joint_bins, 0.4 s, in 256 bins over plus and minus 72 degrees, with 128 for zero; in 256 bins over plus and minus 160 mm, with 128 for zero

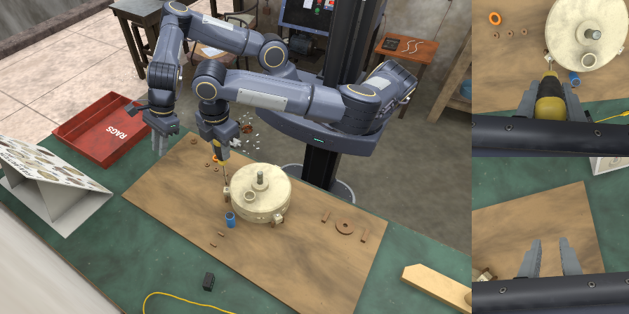R joints 48 51 75 91 98 -75 48, 570 -289 1046, 34 -6 -94, -17 -99 0, 24. L joints -12 72 71 56 106 -103 -129, 515 -96 1091, 0 0 -100, 21 98 0, 29. Torso joints 576. Base. Camera 916 270 1673, -52 -41 -75, -56 83 -7

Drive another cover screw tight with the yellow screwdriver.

128 128 128 128 128 128 128 55 129 118 124 135 139 128 213 0 128 128 128 128
